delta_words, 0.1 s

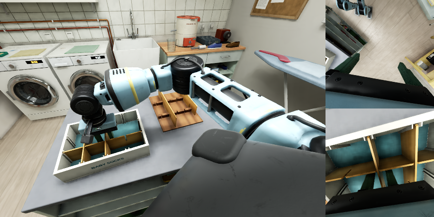R -223 425 290, 0 100 0, -94 0 -34, 29. L -433 177 -201, 0 100 0, -69 0 -72, 110. Base. Head -46 41. Camera 468, 0 65 76, 100 0 0

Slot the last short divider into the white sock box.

R up 10 L right 0 B500500500
